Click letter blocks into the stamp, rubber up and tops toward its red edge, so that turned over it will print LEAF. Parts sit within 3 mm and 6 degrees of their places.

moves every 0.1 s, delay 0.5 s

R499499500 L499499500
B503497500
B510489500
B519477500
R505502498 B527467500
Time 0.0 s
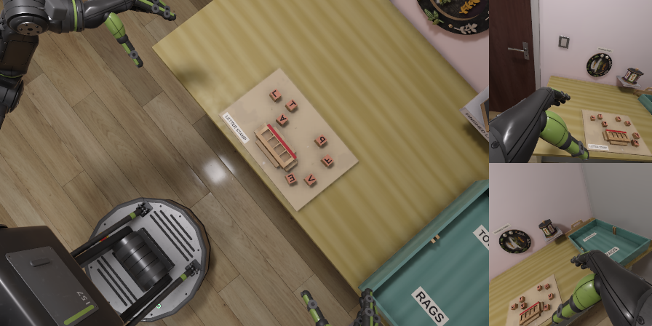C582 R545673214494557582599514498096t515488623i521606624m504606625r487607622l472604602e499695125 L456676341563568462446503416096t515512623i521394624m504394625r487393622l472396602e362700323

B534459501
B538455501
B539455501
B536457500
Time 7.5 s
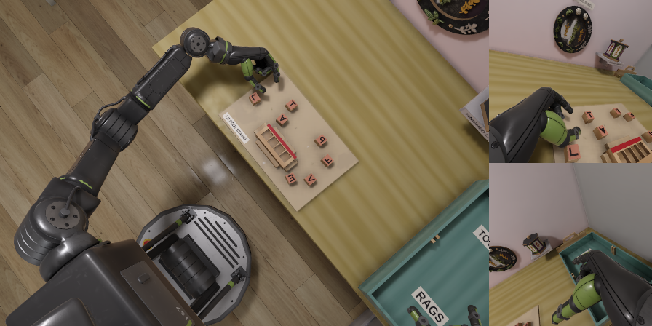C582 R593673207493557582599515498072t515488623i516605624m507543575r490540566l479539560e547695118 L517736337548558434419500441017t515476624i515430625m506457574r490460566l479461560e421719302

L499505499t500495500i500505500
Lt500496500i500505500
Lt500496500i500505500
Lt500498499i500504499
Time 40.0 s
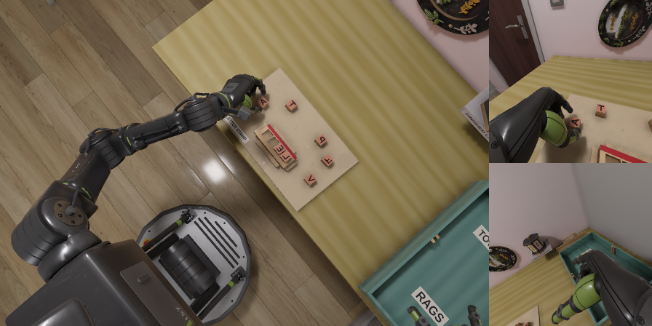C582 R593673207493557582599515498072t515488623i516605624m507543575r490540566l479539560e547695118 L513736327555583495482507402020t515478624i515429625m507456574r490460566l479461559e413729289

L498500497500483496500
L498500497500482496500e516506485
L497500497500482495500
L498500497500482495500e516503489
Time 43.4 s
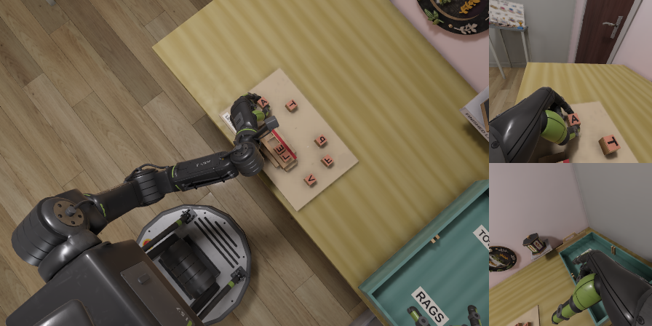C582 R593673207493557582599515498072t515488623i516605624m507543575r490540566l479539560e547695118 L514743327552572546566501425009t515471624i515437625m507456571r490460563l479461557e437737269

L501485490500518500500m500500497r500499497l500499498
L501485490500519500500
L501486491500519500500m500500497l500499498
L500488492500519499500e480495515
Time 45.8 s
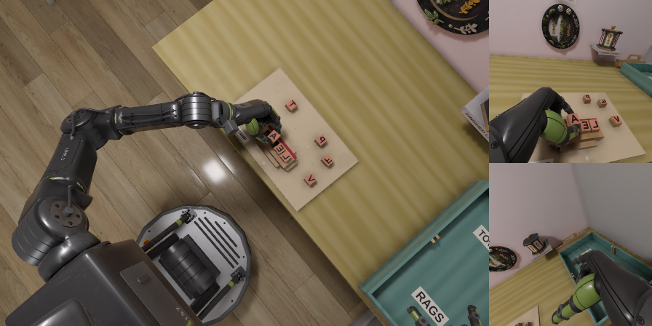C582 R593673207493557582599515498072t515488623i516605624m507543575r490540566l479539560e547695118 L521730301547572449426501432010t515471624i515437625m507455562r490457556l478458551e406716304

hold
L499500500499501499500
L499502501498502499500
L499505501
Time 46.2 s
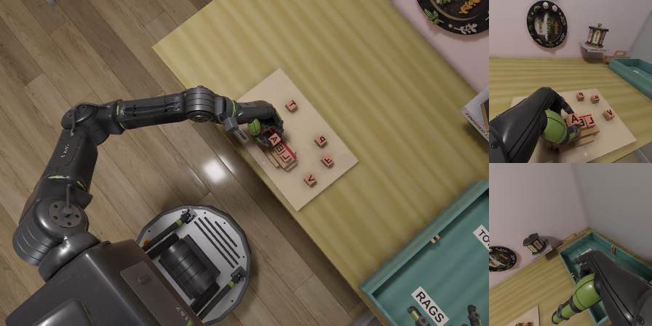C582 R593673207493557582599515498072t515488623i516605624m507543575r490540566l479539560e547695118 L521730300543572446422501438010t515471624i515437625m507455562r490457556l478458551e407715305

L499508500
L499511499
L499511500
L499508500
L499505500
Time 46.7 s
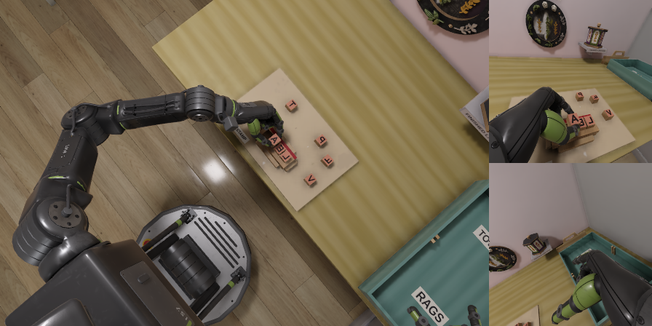C582 R593673207493557582599515498072t515488623i516605624m507543575r490540566l479539560e547695118 L521731300543571444421500439010t515471624i515437625m507455562r490457556l478458551e407715305

L499504500
L499505499
hold
hold
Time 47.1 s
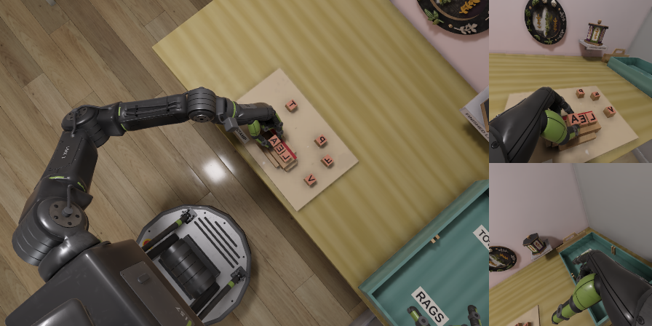C582 R593673207493557582599515498072t515488623i516605624m507543575r490540566l479539560e547695118 L521736300543571444421500439010t515471624i515437625m507455562r490457556l478458551e406716303

Lt500481494
hold
hold
hold
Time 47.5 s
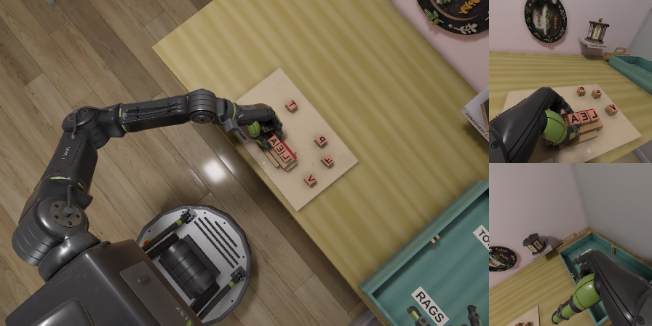C582 R593673207493557582599515498072t515488623i516605624m507543575r490540566l479539560e547695118 L521738300543571444421500439010t515471624i515437625m507455562r490457556l478458551e406717303

L499501500t503470488i505529487m500500501r500500501
L499503499t505460480i508539479
L498504499t506459479i508539478
L499506499t505459479i507540477
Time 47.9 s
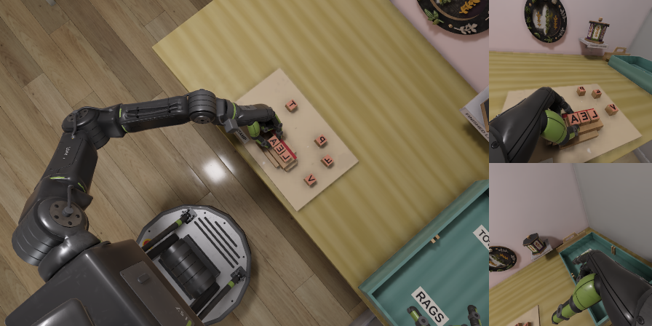C582 R593673207493557582599515498072t515488623i516605624m507543575r490540566l479539560e547695118 L521738300543571444421500439010t514470624i515437625m507455562r490457556l478458551e406717303

L499509499m500500499r500500499
L499512499
L499515499
L500519498
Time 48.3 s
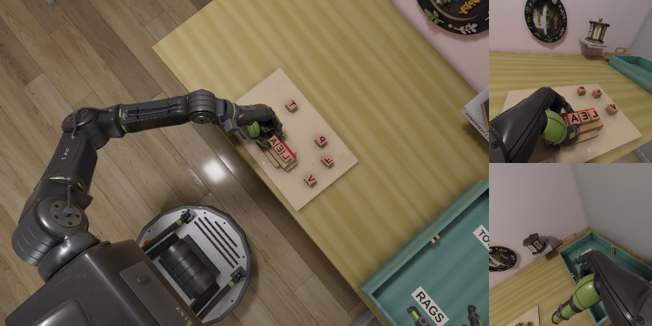C582 R593673207493557582599515498072t515488623i516605624m507543575r490540566l479539560e547695118 L521738300544571444421501439008t515469624i516436625m507455563r490457556l478458551e406717303

L500521498
L500522498
hold
L500520498
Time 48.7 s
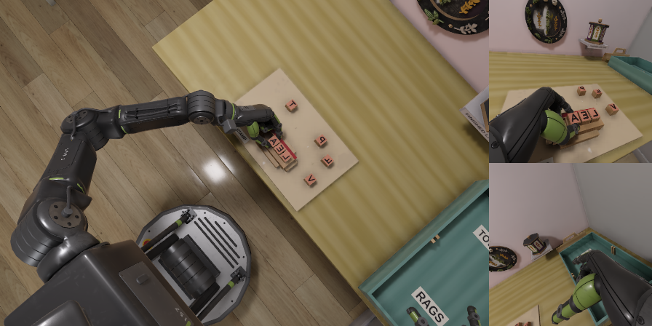C582 R592673207493557582599514498072t515488623i516605624m507543575r490540566l479539560e547695118 L521739300545570444421502439008t517469624i516436625m507455562r490457556l478458551e406717302

L500515498
L500509498
L500504498
L500499498
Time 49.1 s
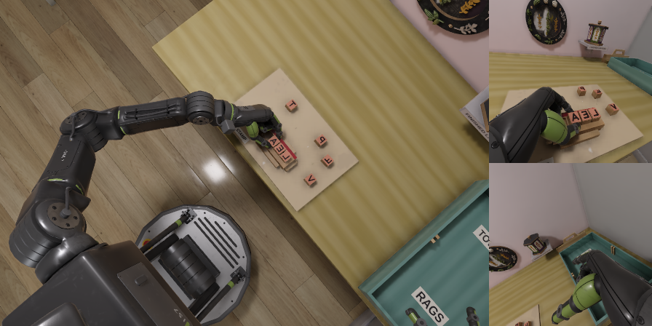C582 R592673206494556582599514498072t515488623i516605624m507543575r490540566l479539560e547695118 L521739300546569444421503439008t518469624i516436625m507455562r490457556l478458551e406718302

L500497499
L500495499
hold
Lt507461479
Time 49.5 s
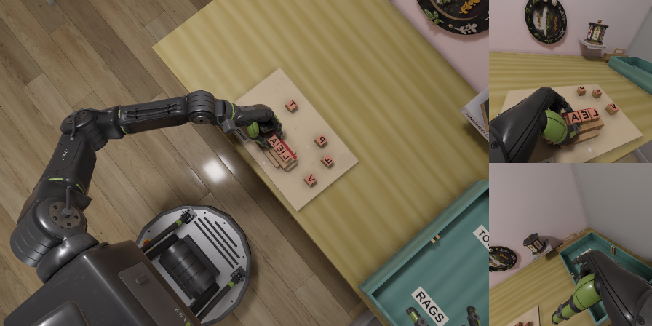C582 R592673207493557582599514498072t515488623i516605624m507543575r490540566l479539560e547695118 L521739300544570444421502439008t517468624i516436625m507455562r490457556l478458551e406717302

hold
hold
L499498500
hold
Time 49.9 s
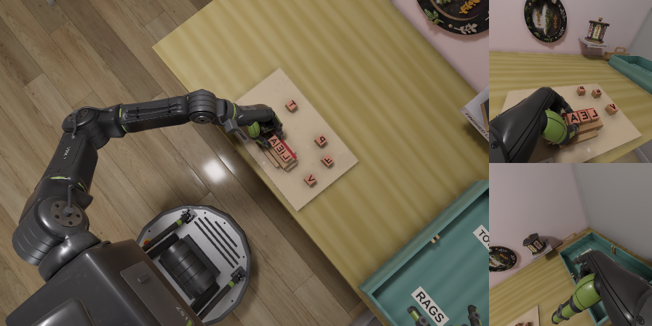C582 R593673207493557582599515498072t515488623i516605624m506543575r490540566l479539560e547695118 L521738300543571444421500439008t515468623i515436625m507455562r490457556l478458551e406717303

L498497500
hold
hold
hold
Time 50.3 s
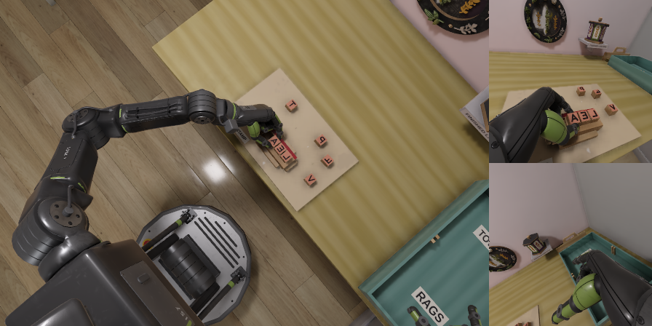C582 R593673207493557582599515498072t515488623i516605624m507543575r490540566l479539560e547695118 L521738300543571444421500439008t516468623i515436625m507455562r490457556l478458551e406717303

R496501505499502500500t500505501i499495501 L499502500
R493503512498504500500t500512501i499489501 L499504500t504469487i506533485
R488507521496506500500t500512501i500488501 Lt501489497i502512497
R483512529495508501500t500513500i500487500e516491518 L498500500t500501500i500499500
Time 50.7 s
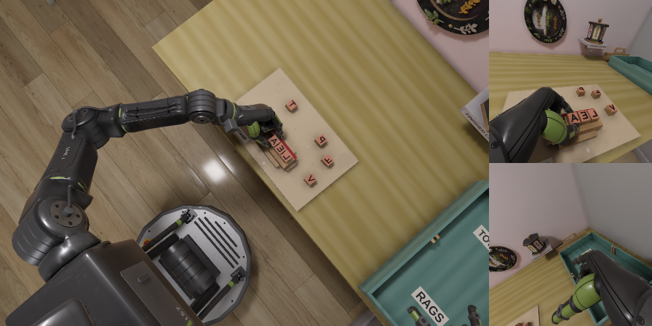C582 R593673207493557582599515498072t515488623i516605624m507543575r490540566l479539560e547695118 L521737300543571444421500439008t516468623i515436625m507455562r490457556l478458551e406717303

R481517534494510501500t500512500i500487500e520501533 L495497503499499500500t500503500i500497500
R481522536494511500500t500513500i500487500e519510546 L491492509499497499500t500500499i500500499
R480526537493511500500t500513500i500487500e516513552 L483485519499493498500t500501500i500499500
R479529538493511501500t500512500i500488500e515505549 L476480526499490498500t500510500i500492500m500501502r500501502l500501501
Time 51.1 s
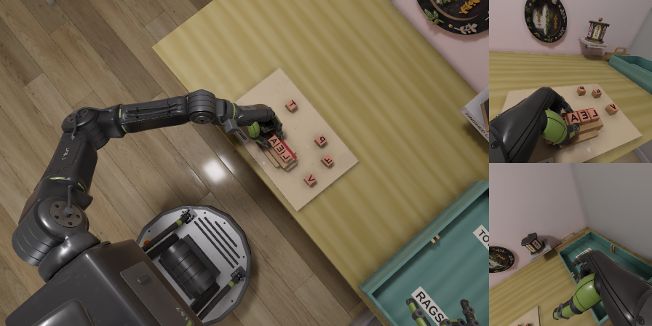C582 R590675212497559580599515492056t515498624i515595625m507543575r490540566l479539560e549692119 L521738300543571444421500439009t516469624i516435625m507455562r490457556l478458551e406717303

R479532538493511501500t500510500i500495500e513498546 L473478529498489498500t500522501i500479501m500501507r500502504l501502503
R480534537493511500500t500503500i500495500e511495546 L473478530498489498500t500532500i500469500m500502507r500503505l501502506
R480534537493511500500t500502500e509493549 L473478530498489498500t500532499i500470498m499501507r500501506l501502504
R481535537493511501500e506491551 L473479530498488498500t500522498m499500505l500500502
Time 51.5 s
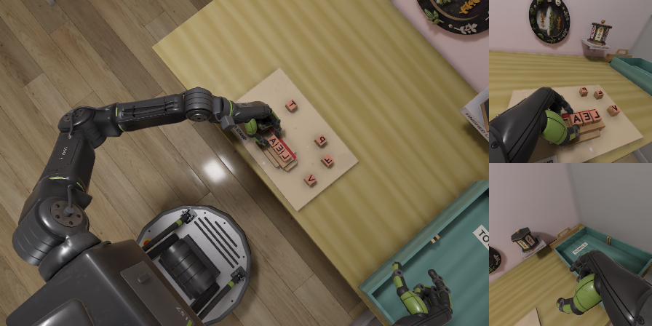C582 R583685228509567574596514476034t515513624i515579625m507543575r490540566l479539560e557695137 L518735304547569445424500435011t515471623i515434625m507455562r490457556l478458551e402715303

R481535537493510501500t501513497i502487497m500500498r500500498l500500498e501491553 L473481530498488498500m500499504r500499503l500500502
R481534537494510501500t500505499i500495499m500500499r500500499l500500499e497490554 L473483529498489497500r500500502
R481534536494511501500t500512497i501488497m500500497r500500498l500500498e493489555 L474486528498489497500i500499500r500500502l501501502
R481534536493511501500t499494502i499507502m500500501r500500501l500500501e488488556 L476489526499489498500m500500501l500500502
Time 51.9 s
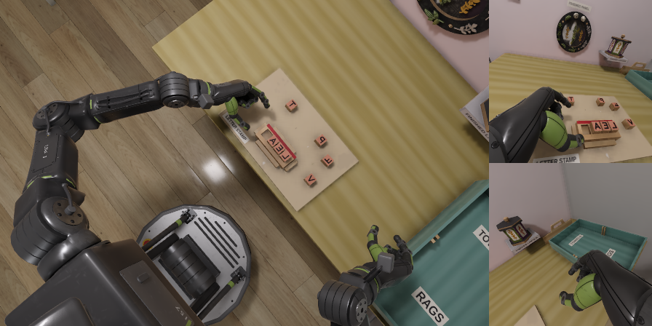C582 R575700244520574565590512459022t515520624i515572625m507543575r490540566l479539560e563693158 L507726318558567453436500423056t515501625i515403626m507457570r490460561l479461556e390708305

R482533537493510501500e482487557 L482492520499492499500r500501501
R482533536494510501500i499509502e477487556 L489495512499495499500r500501501l500500501
R483530535494511501500t500497500r500500501e472487553 L495497504
R484525532494510501500e468486550
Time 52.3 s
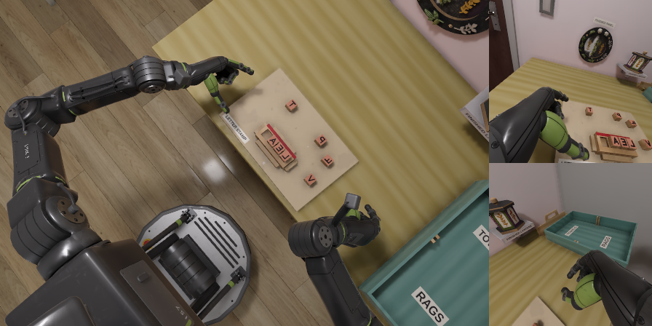C582 R567715261529580553582508444010t516529623i516563624m507543573r490540565l479539559e562689181 L496719332568563462451500413071t515512623i515395624m507456573r490459565l479461558e379701304

R488516524496507501500e472489538 L500499498
R493509514498504501500e481492523
R497504505499502501500e490495512
R500500500
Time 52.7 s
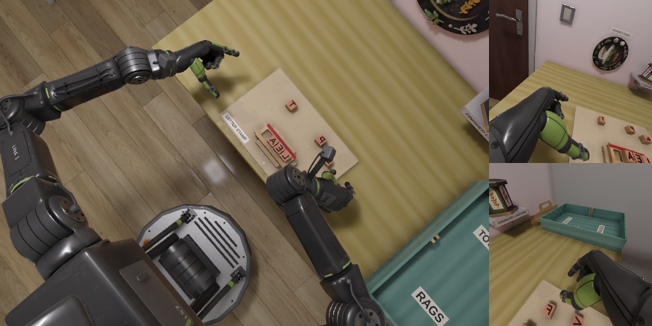C582 R560729275534584542574503433019t515523625i515570625m507543574r490540566l478539560e556685200 L491717339572561467458499409072t515512623i515394624m507456574r490460566l478461559e376697304

R500499499
hold
hold
hold
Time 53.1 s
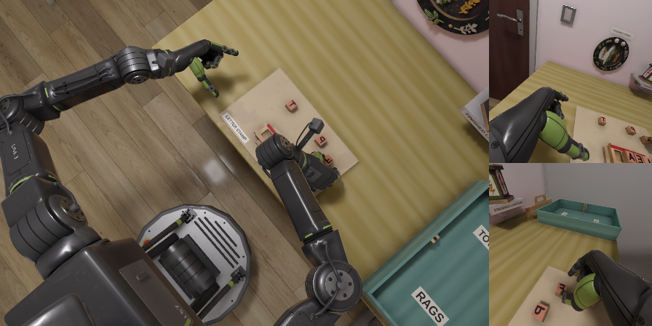C582 R556736284537587533567499426019t515523624i515571625m507543574r490540566l478539560e544679217 L490717339572561467458500409072t515512623i515394624m507456574r490460566l478461559e375697304

R500499498 L500499498
R500498498 L500500498
hold
L500499498
R500499498
hold
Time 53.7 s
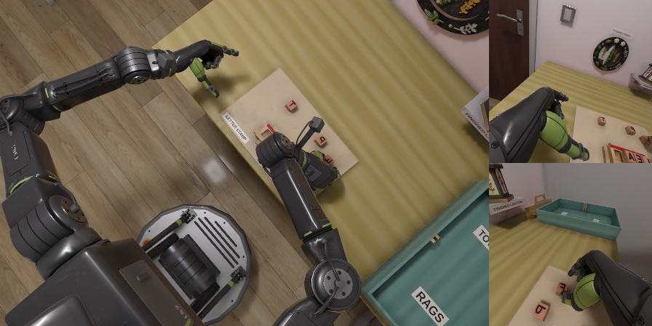C582 R556736285537587533567500426019t515523624i515571625m507543574r490540566l478539560e544679217 L491717339572561467458500409072t515512623i515394624m507456574r490460566l478461559e375697304

hold
hold
hold
hold
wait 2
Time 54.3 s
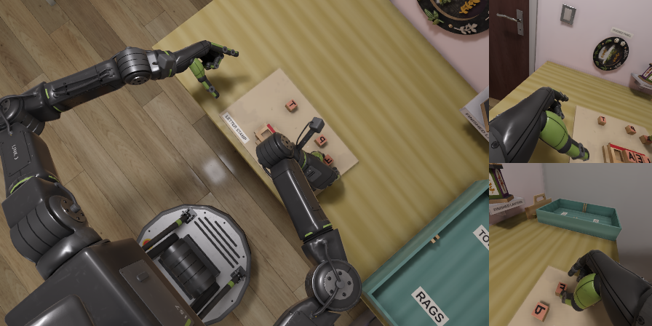C582 R556735284537587533567500426019t515523624i515571625m507543574r490540566l478539560e544679217 L491717338572561467458500409072t515512623i515394624m507456574r490460566l478461559e375697304

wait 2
R500501500
R501504501500499500500
R502509503500498500500e496500504
R502511504500498500500
R502511504500498500500
R501510502t500505500i500495500
R501507501501499500500
R500504500t500505500i500495500e498507500
Rt500504500i500495500e499506499
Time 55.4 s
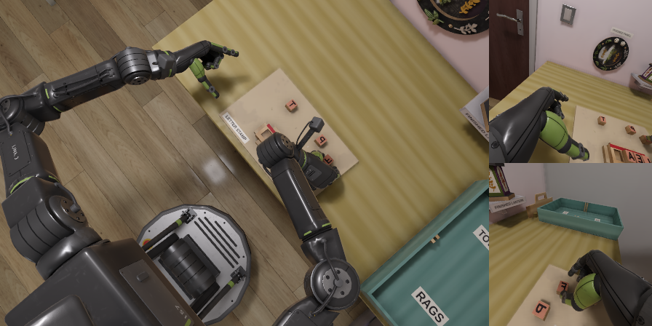C582 R556738286536587534568499427019t515523624i515571625m507543574r490540566l478539560e543680218 L491717338572561467458500409072t515512623i515394624m507456574r490460566l478461559e375697304

Rt500504500i500495500
Rt500502499i500497499
Rt501509498i502490497m500500498r500500498l501500498
Rt502517495i503483494m500500497r500500497
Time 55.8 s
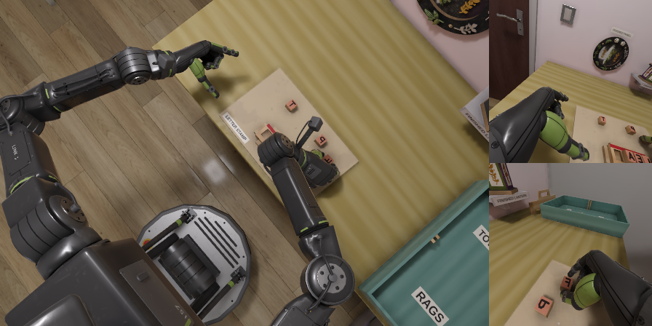C582 R557743287536587535570500429013t515527624i515567626m507543574r490540566l478539560e542682218 L491717338572561467458500409072t515512623i515394624m507456574r490460566l478461559e375697304

Rt502520494i503482494l501500497
Rt502520493i503481493m500500497r500500497
Rt502520494m500500497r500500497l501500497
Rm500500497
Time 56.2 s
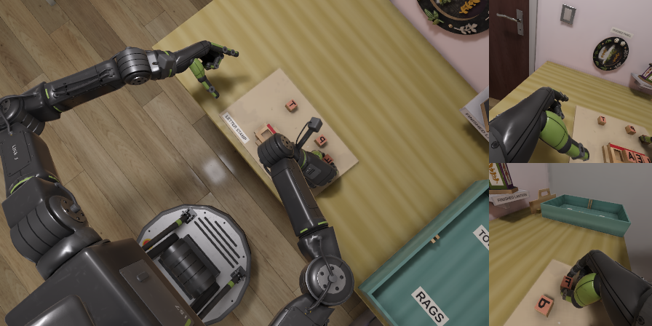C582 R557743287536587535570500428011t515528624i515564626m507543574r490540566l478539560e542683218 L491717338572561467458500409072t515512623i515394624m507456574r490460566l478461559e375698304

Rt502519494m500500497r500500497l500501498
Rm500500497l500500498
hold
Rm500500497r500501497l500501498
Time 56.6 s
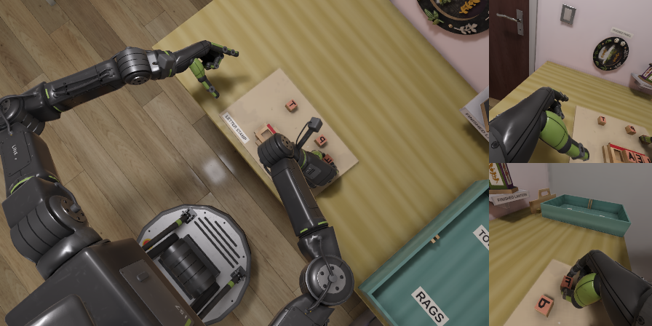C582 R557743287536587535570500428009t515530624i516563625m507543571r490540562l479539557e542683218 L491717338572561467458500409072t515512623i515394624m507456574r490460566l478461559e375698304

hold
hold
Rm500501498r500501499l500501499
hold
hold
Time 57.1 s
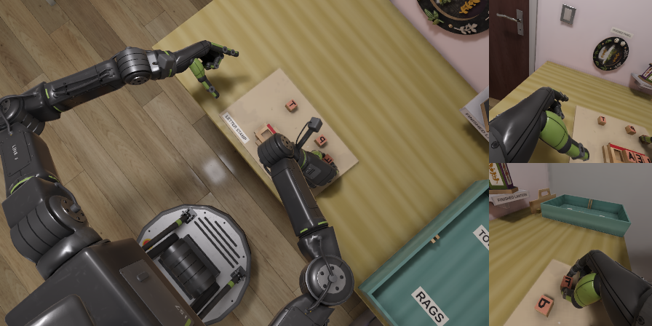C582 R557743287536587535570500428009t515529624i516563625m507544566r490540559l479539553e542683218 L491717338572561467458500409072t515512623i515394624m507456574r490460566l478461559e375698304

Rr499501499l500501499
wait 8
R498492500500497500500
R495483501500494500500
R490472502500490500500e509476497
R486467503500486500500t503519494r500501500e510470497
R485472504500483500500
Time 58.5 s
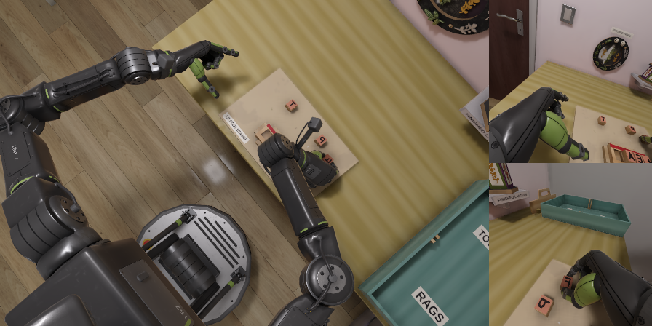C582 R557743287536587535570500428009t515529624i516563625m507545563r490542556l478542551e542683218 L491717338572561467458500409072t515512623i515394624m507456574r490460566l478461559e375698304

R484482505499482501500
R484490506500481501500
R483496506500481500500
R484499505500482500500
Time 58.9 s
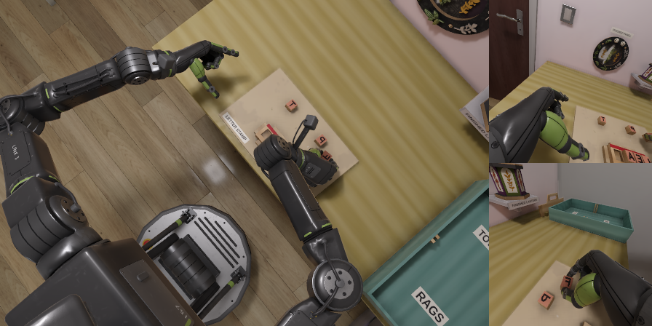C582 R553733289530587540580500439009t515529624i516563625m507545563r490542556l478542551e545674217 L491717338572561467458500409072t515512623i515394624m507456574r490460566l478461559e375697304

R484499506500482500500
R484499506500482500500
R484499506500482500500
R484499506501481501500
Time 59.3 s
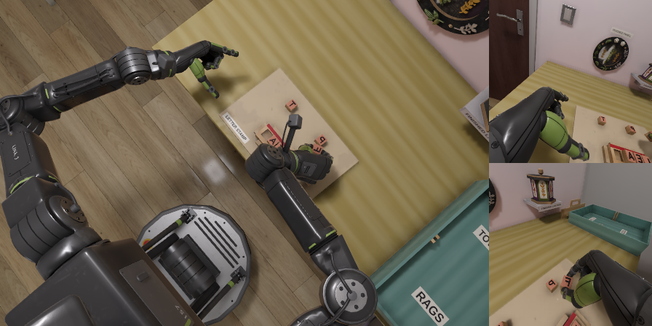C582 R545728292518587546593500464010t516529624i516563625m507545563r490543556l478542551e549669214 L491717338572561467458500409072t515512623i515394624m507456574r490460566l478461559e375698304

R484499506501481501500
R484499506500482500500
R483499506500482500500
R483499507500482500500e504506494
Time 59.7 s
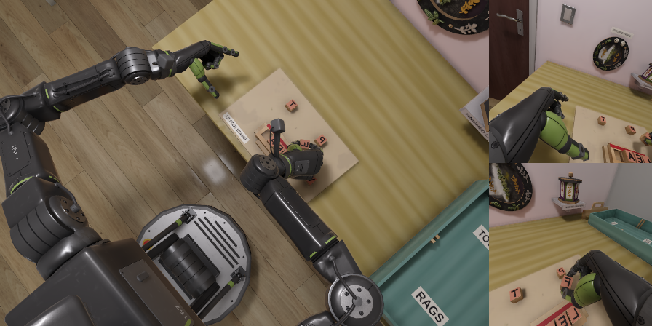C582 R538728295505587549600500490010t516529624i516563625m507545563r490543556l478542551e550667212 L491717338572561467458500409072t515512623i515394624m507456574r490460566l478461559e375698304

R484499507500482500500
R485500507501482501500
R484502506500481501500
R484502506500482500500
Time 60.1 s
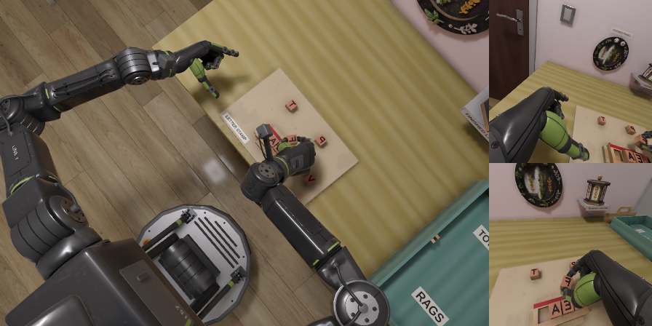C582 R530728299491587548598500518010t516529624i516563625m507545563r490543556l478542551e552666210 L491717338572561467458500409072t515512623i515394624m507456574r490460566l478461559e375698304

R486502506501484500500
R489502504501488500500
R493501502500492500500
hold
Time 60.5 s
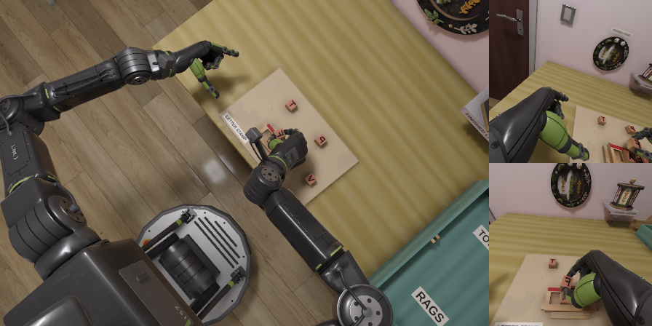C582 R522729302477587544589501545010t516529624i516563625m507545563r490543556l478542551e554667208 L491717338572561467458500409072t515512623i515394624m507456574r490460566l478461559e375697303

hold
R500499499
hold
hold
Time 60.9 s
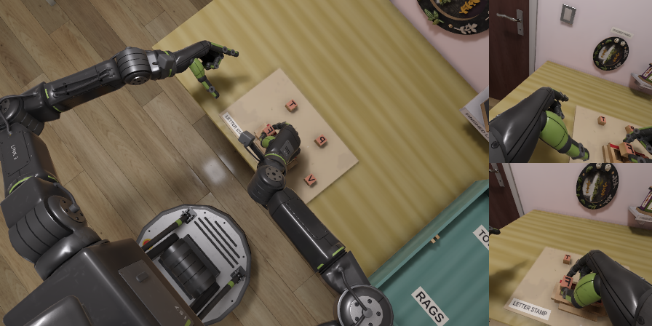C582 R517730304470587539579500561010t516529624i516563625m507545563r490543556l478542551e554668208 L491717338572561467458500409072t515512623i515394624m507456574r490460566l478461559e375697303

hold
hold
Rt504520494
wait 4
R500500497501498500500t501519494
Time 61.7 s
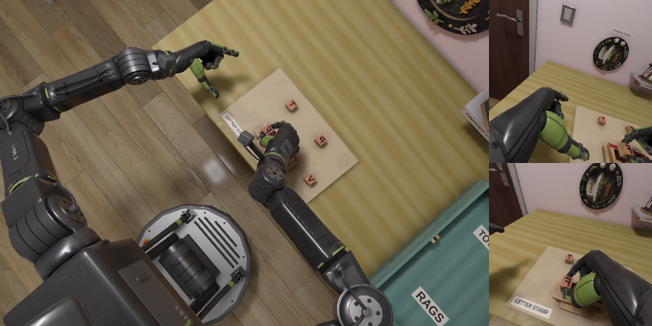C582 R517730305469587539579500561010t516529624i516563625m507545563r490543556l478542551e554668208 L491717338572561467458500409072t515512623i515394624m507456574r490460566l478461559e375697303

R501501496502496500500
R501505497
R501508498501498500500
R500510498
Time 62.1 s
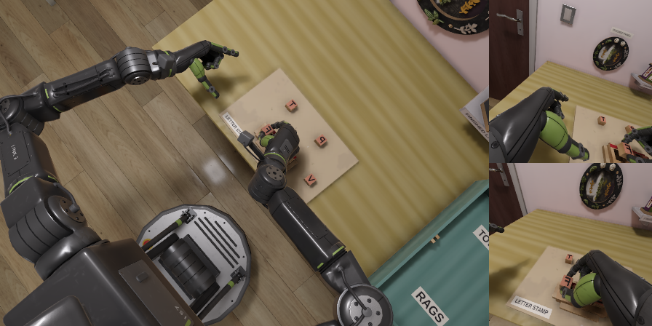C582 R517730305469587539579500561009t518530624i516563625m507545563r490543556l478542551e554668208 L491717338572561467458500409072t515512623i515394624m507456574r490460566l478461559e375697303

R500510498500500500500
R500507499
R500505499
R500504499
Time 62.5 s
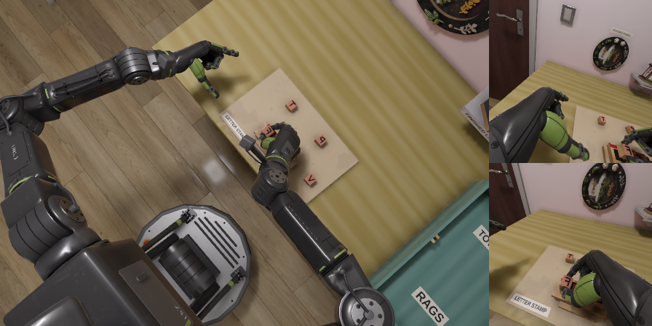C582 R517732304468586539576499565009t517530624i516563625m507545563r490543556l478542551e555669206 L491717338572561467458500409072t515512623i515394624m507456574r490460566l478461559e375697303

R500504499
R500502499
hold
hold
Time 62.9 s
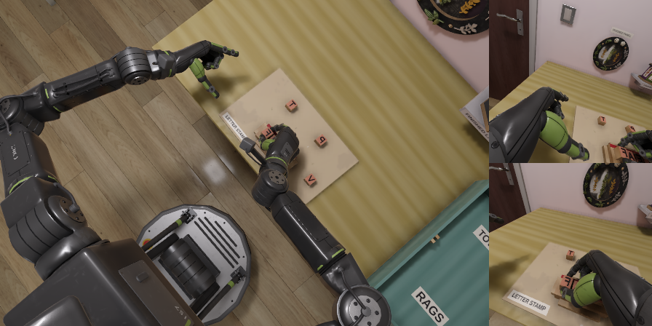C582 R517736304468586539576499565009t517530624i516563625m507545563r490543556l478542551e554672206 L491717338572561467458500409072t515512623i515394624m507456574r490460566l478461559e375697303

Rt500519494
hold
hold
hold
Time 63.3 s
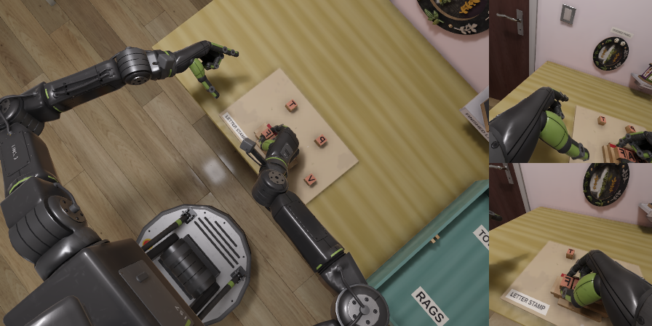C582 R517737304468586539576499565009t517530624i516563625m507545563r490543556l478542551e554673206 L491717338572561467458500409072t515512623i515394624m507456574r490460566l478461559e375697303

hold
hold
hold
hold
R499501498t502524491i503477491
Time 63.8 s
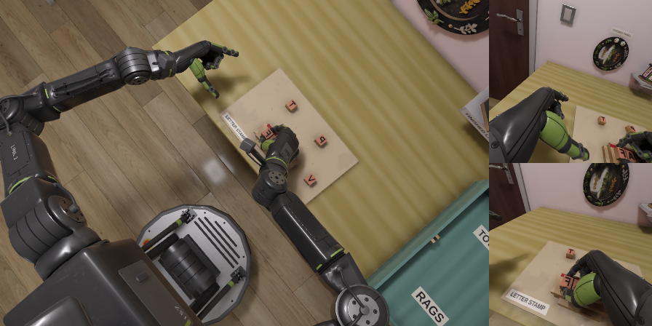C582 R517737304468586539576499565009t516530624i516563625m507545563r490543556l478542551e554673206 L491717338572561467458500409072t515512623i515394624m507456574r490460566l478461559e375697303

R499502498t504536483i506465482m500500501l501499501
R499504498t504541479i507461478
R500506498i507460477m500501500
R500509498
R501512498l500501500
R501515498
R501519498
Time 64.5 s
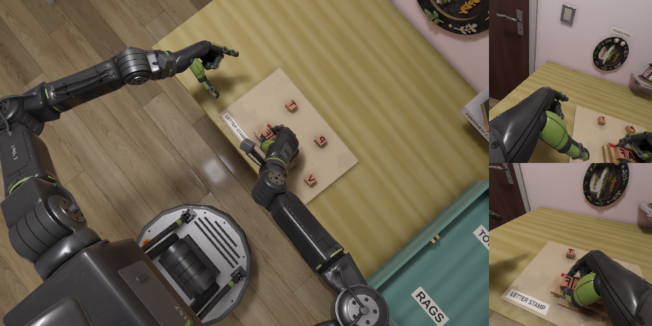C582 R517738304468586540576499565008t517531624i516563625m507544563r490543556l478541551e554673206 L491717338572561467458500409072t515512623i515394624m507456574r490460566l478461559e375697303

R501521498
R501522498
hold
R502520498
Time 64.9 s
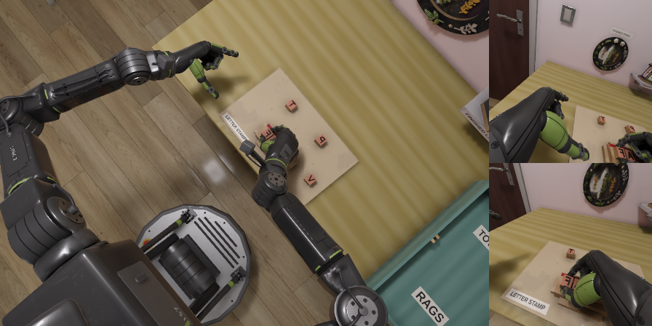C582 R517738304468586541576498565008t518531624i516563625m507545563r490543556l478542551e554674206 L490717338572561467458500409072t515512623i515394624m507456574r490460566l478461559e376697303

R501515498
R500509499
R500504499
R500499499
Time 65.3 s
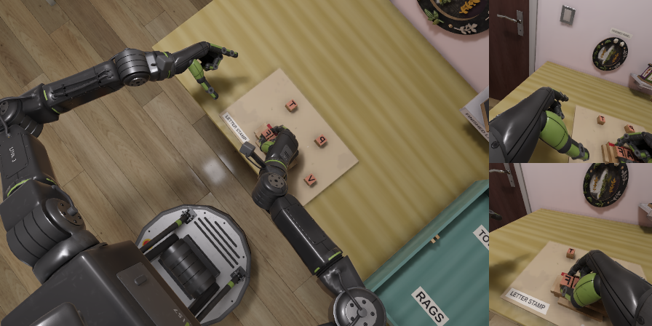C582 R517739304468585542576497565008t519532623i516564625m507545563r490543556l478542551e554675206 L490716337572561467458500409072t515512623i515394624m507456574r490460566l478461559e375697303

R500497499
R500495499
R500495498
hold
R499497499
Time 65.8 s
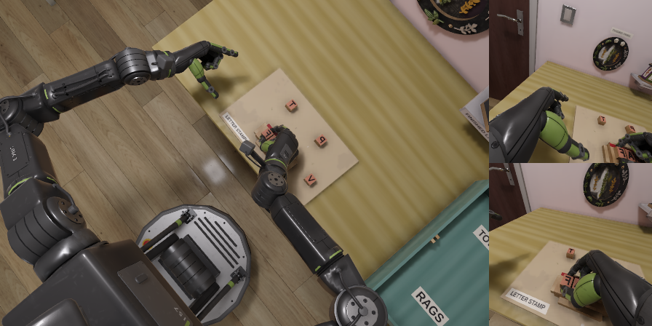C582 R517738304468586540576498565008t517531623i516564625m507545563r490543556l478542551e554674206 L490717338572561467458500409072t515512623i515394624m507456574r490460566l478461559e375697303

hold
hold
hold
hold
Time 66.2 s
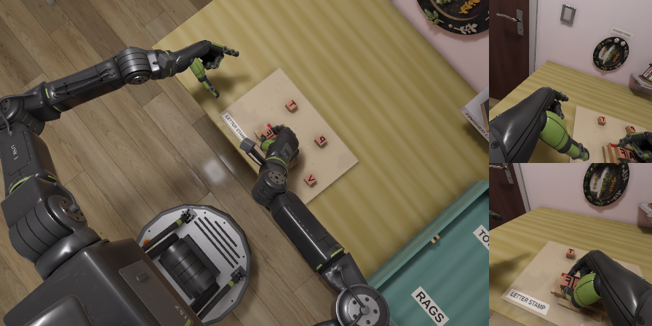C582 R517737304468586539576499565008t516532623i516564625m507545563r490543556l478542551e554673206 L491717338572561467458500409072t515512623i515394624m507456574r490460566l478461559e375697303

hold
hold
hold
hold
Rt506539479
